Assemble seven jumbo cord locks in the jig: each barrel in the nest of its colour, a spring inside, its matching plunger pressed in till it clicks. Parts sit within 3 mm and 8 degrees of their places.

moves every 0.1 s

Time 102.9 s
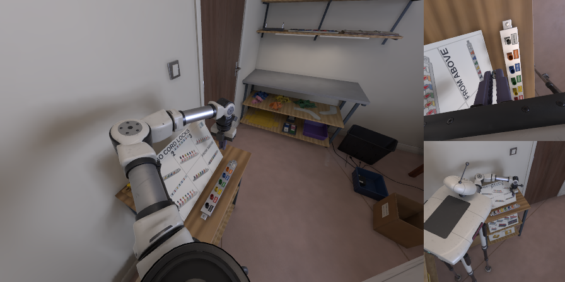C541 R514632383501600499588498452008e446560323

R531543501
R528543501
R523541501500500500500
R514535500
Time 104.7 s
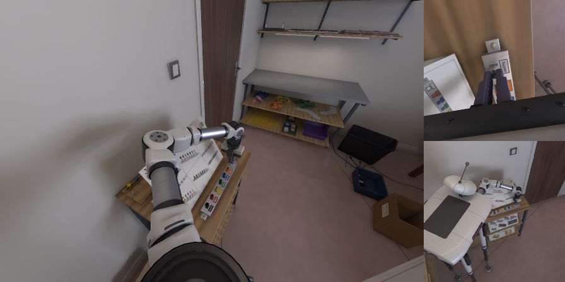C541 R526658383501600499588498452008e457575330

hold
R500499500500500500511
hold
R500500500
hold
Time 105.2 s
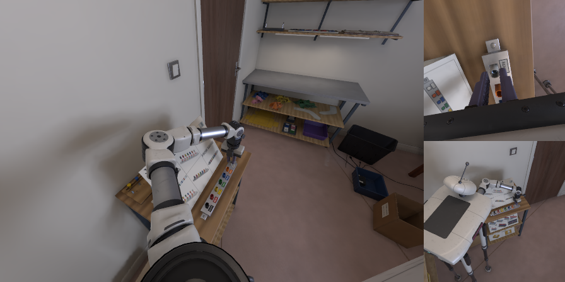C541 R526657383501600499588499452019e457575330

hold
hold
R500489500
R498477500
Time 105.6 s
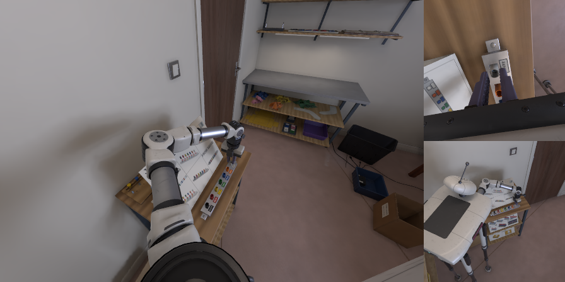C541 R526656383501600499588498452019e457574330

R492466500
R484460499
R476456497
R471455497
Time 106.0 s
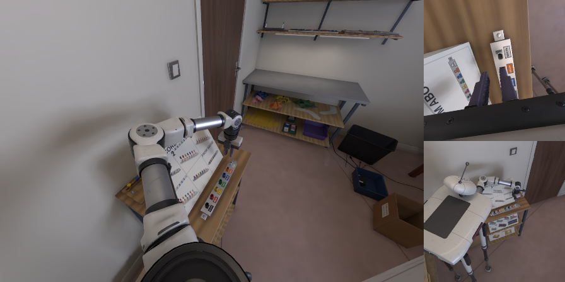C541 R520640383501600500588499452019e451565326

R468456496
R466457497
R466457497
R465457497
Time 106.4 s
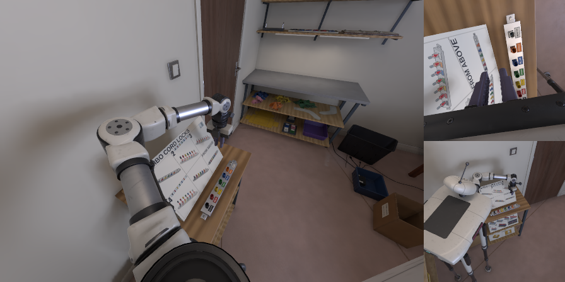C541 R506621382501600500588499452019e442555318

R465458496
R464459497
R462461498
R459464499
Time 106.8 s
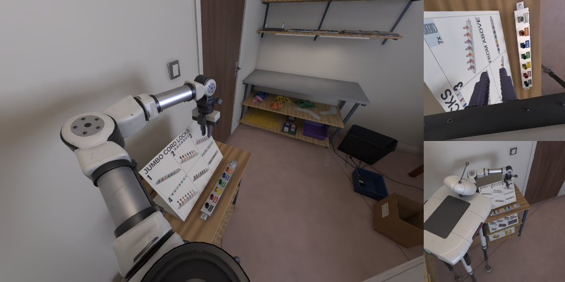C541 R491604381501600500588499452019e435548310

R457468499
R454472501
R451478503
R448486504
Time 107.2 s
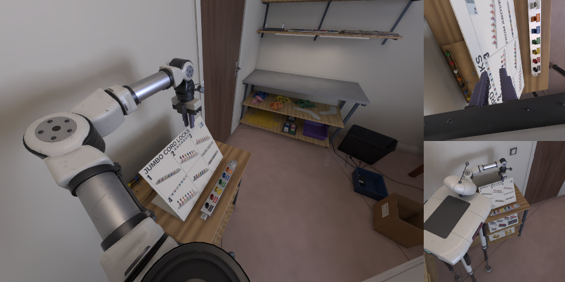C541 R471592381501600500588499452019e430544302

R447498504500500500500
R448509504
R452521501
R459531497
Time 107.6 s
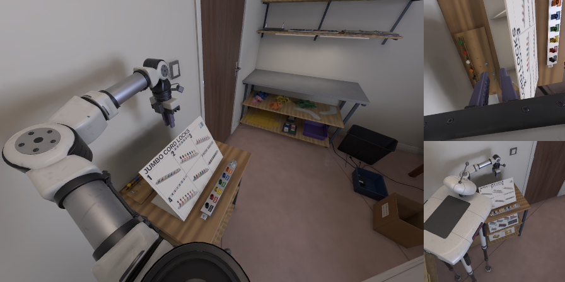C541 R450595383501600500588499452019e424547297

R467541492
R473546490
R479548488
R483549487
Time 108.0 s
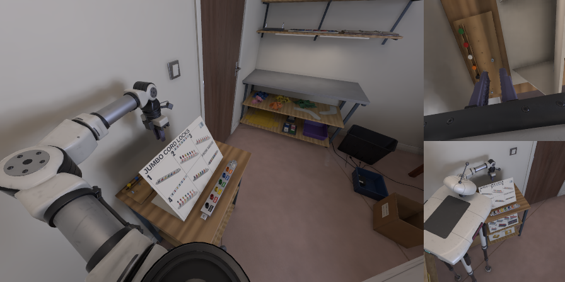C541 R438613379501600500588499452019e417556291

R486551487
R487552488
R489552490
R490552491
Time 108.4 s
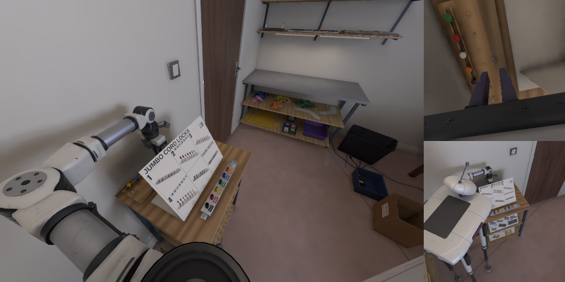C541 R433635374502600500588499452019e413567286

R492550493
R495546495
R498538497
R499529498
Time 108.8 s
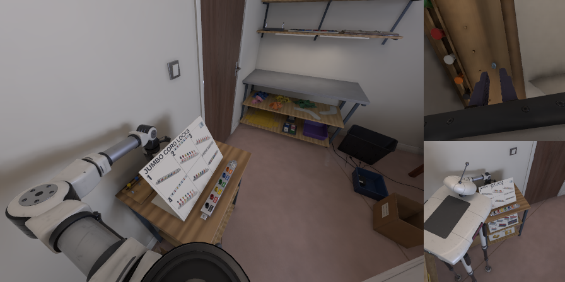C541 R430654371502600500588498452019e411576285

R500515500500499501500
R500505500
hold
hold
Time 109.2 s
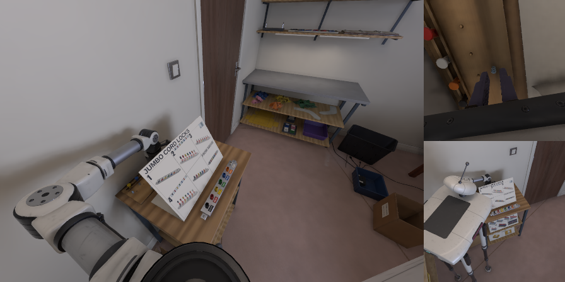C541 R430658371501600500588499452019e412578286

hold
R500504501
R499509501
R499510500
R500508500
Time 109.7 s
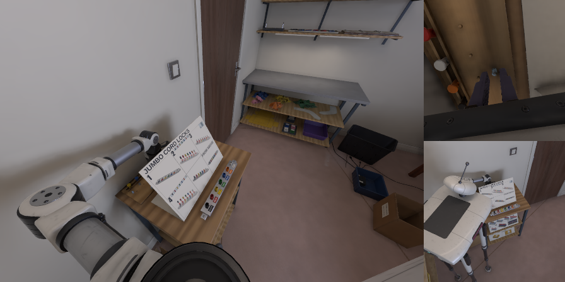C541 R430661372501600500588499452019e412579286

R501505500
R501504500
R500502500
hold
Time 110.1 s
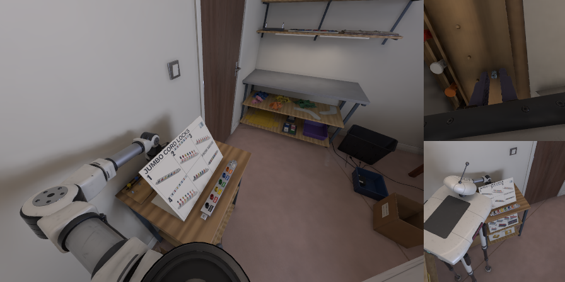C541 R430663372501600500588499452019e412580287

R500500500500501500481
hold
R500500500500500500500
hold
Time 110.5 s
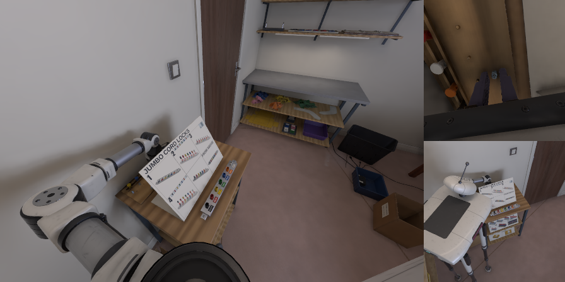C541 R430663372501600500588499452017e412580287

hold
hold
hold
hold
R500489500
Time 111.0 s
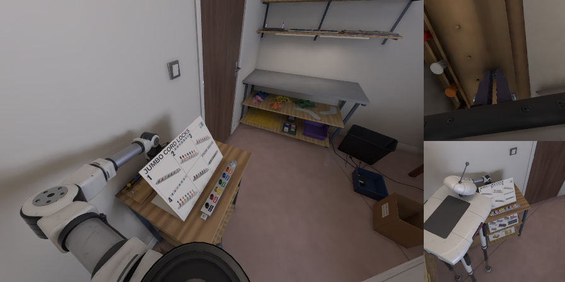C541 R430662372501600500588499452008e412580287

R500477500
R500465500
R500457501e499481497
R502451503e500480497
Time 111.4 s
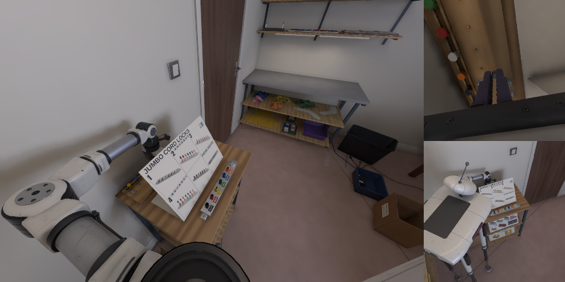C541 R430647372501600500588500452008e411574285

R505449505e503476502
R508448506
R510448507
R512448509500500499500
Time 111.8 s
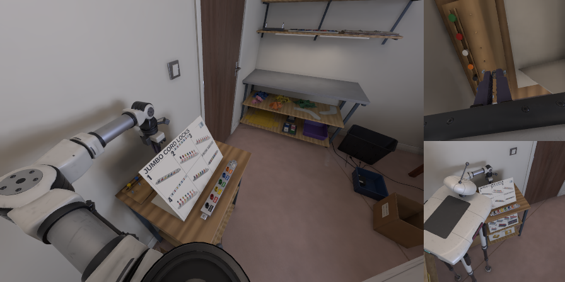C541 R433624375501600500588500452008e413563287

R513449510
R515450510
R517451509
R523454507
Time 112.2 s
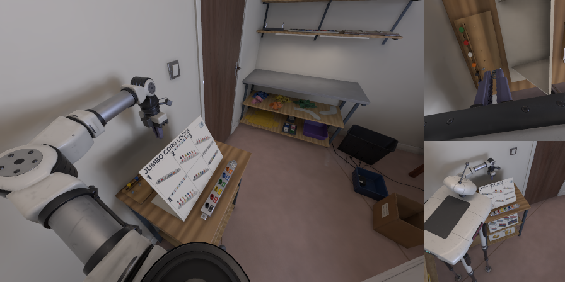C541 R440603378501600500588499452008e418553291

R530458505
R539467501
R546477497
R551490493
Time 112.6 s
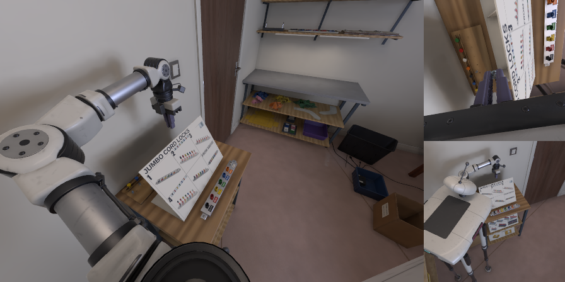C541 R457591378501600500588499452008e424545295

R552501491
R550513492
R548521494
R546528496
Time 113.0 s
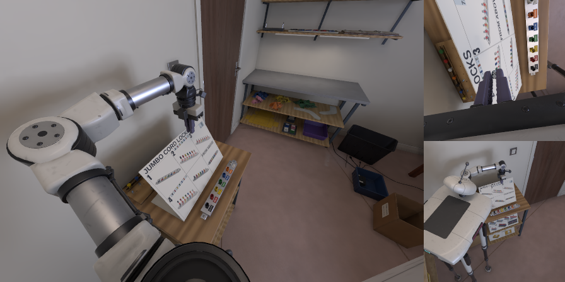C541 R478597375501600500588499452008e427544299

R543533497
R540537498
R537539498
R535541499
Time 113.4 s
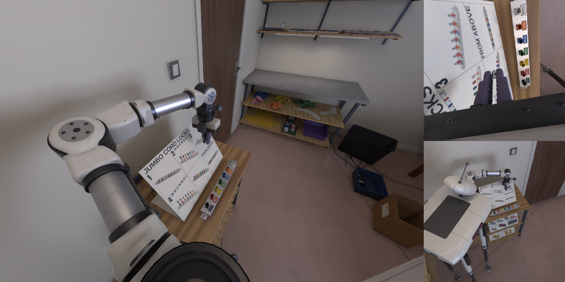C541 R495613373501600500588499452008e432549307

R534542500
R534542501
R533542501
R532543500
